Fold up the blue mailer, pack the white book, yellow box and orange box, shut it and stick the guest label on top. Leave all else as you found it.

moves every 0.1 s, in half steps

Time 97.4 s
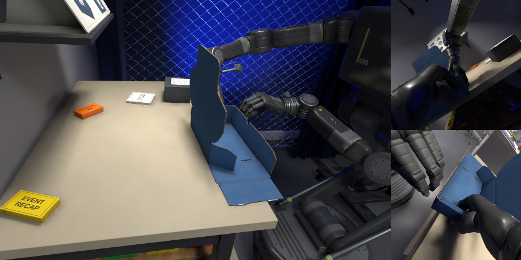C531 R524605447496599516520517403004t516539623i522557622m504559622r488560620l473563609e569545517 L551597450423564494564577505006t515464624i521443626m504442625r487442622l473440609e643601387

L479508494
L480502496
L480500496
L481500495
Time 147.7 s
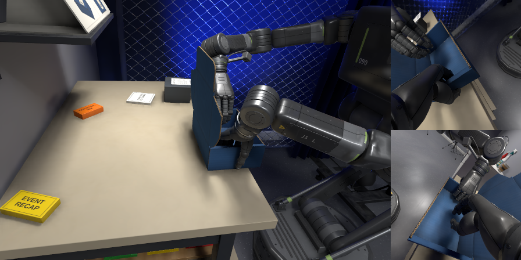C531 R528588424504600497515497401023t516534623i521568625m504577625r488581621l473583609e567543508 L537605384503599483521483404004t515458622i520440622m504438622r488437621l473434609e609565346

Rt499500502i500490501m500488500r500488500l500489500
Rt500501500i500493500m500488500r500488500l500488500 Lr499500500l500501500
R500498500t500502500i500495500m500488500r500488500l500489500 L500500500500500500500
Rt501507498i500495498m500499499r500488500l500487500
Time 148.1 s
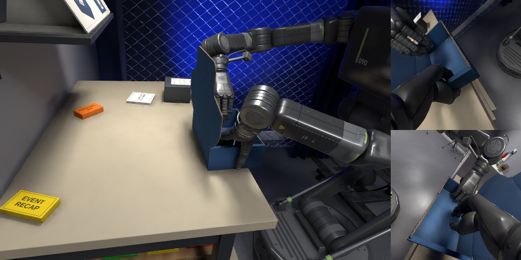C531 R528588423503600498515498401011t515534624i521559625m504562625r488565622l473568609e567542508 L537604384503599484521484404004t516457622i520438623m504436623r487436622l473435609e609565346

Rt502520493i500489496m500498498 Li500512496m500503499r501505499l500502500
Rt504531486i499483493m500496497
Rt503527486i499485494m500494497 L504502498
R504498501t503516492i499488496m500497499 L505506497t503474487i500514496m500504499
